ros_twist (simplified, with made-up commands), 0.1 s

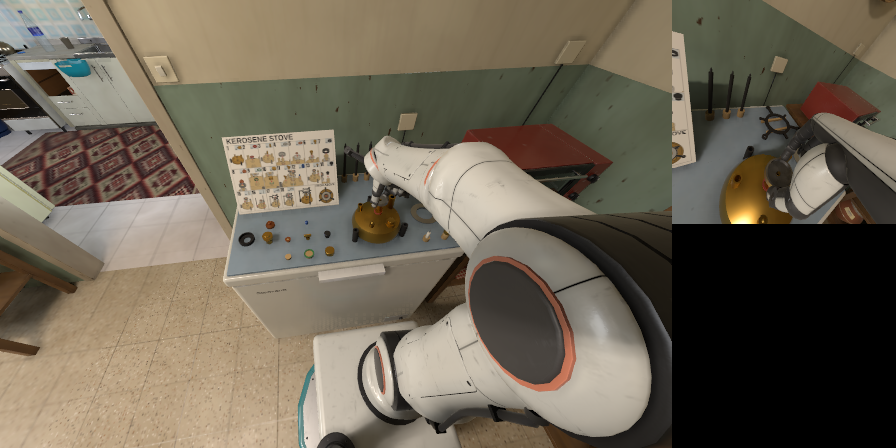R 556 -90 177, 15 9 -98, 65 -76 3, 31, tips 22 31 177, 22 103 178, 9 64 89, -14 60 80, -31 59 72. Base. Head -8 50. Camera 17 145 708, 64 -9 -77, -14 -99 0

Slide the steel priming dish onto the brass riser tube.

twist: {linear: {x: 0.002, y: 0.001, z: -0.025}, angular: {x: 0.00, y: 0.00, z: 0.00}}
gripper: {position: 0.016}
thumb: {thumb_x: 0.000, thumb_y: 0.000, thumb_z: 0.000}
index: {index_x: 0.000, index_y: 0.000, index_z: 0.000}
middle: {middle_x: 0.000, middle_y: 0.000, middle_z: 0.000}
ring: {ring_x: 0.000, ring_y: 0.000, ring_z: 0.000}
little: {little_x: 0.000, little_y: 0.000, little_z: 0.000}
cmd_vel: {linear: {x: 0.000, y: 0.000}, angular: {z: 0.00}}
head: {pan: 0.00, tilt: 0.00}
